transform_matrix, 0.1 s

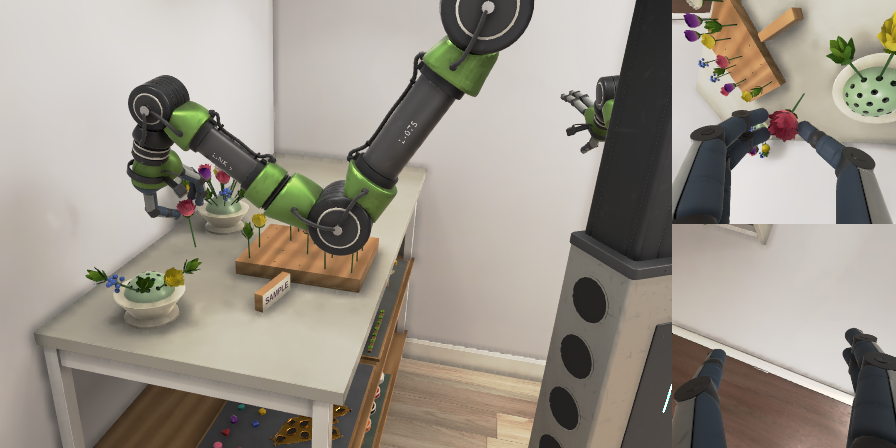R 536 -380 1163, 94 -25 -22, 29 31 90, 126, tips 0 -75 146, 12 74 147, -12 74 147. L 395 623 1076, 49 -39 -78, -19 82 -54, 29, tips 0 23 146, 12 -25 147, -12 -22 146. Base. Camera -649 676 1471, 87 -30 -39, -31 -95 3
right matrix: 0.160 0.292 0.943 0.536 0.917 0.311 -0.251 -0.380 -0.367 0.904 -0.218 1.163; gripper: 0.126; thumb: 0.000 -0.075 0.146; index: 0.012 0.074 0.147; middle: -0.012 0.074 0.147
left matrix: -0.852 -0.194 0.486 0.395 -0.412 0.822 -0.394 0.623 -0.322 -0.536 -0.780 1.076; gripper: 0.029; thumb: 0.000 0.023 0.146; index: 0.012 -0.025 0.147; middle: -0.012 -0.022 0.146
base: 0.000 0.000 0.000

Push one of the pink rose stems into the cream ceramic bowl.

right matrix: 0.160 0.292 0.943 0.536 0.917 0.310 -0.252 -0.380 -0.366 0.905 -0.218 1.162
left matrix: -0.816 -0.200 0.543 0.360 -0.463 0.788 -0.405 0.678 -0.347 -0.582 -0.736 1.084; gripper: 0.015; thumb: 0.000 0.016 0.144; index: 0.012 -0.018 0.145; middle: -0.012 -0.017 0.145
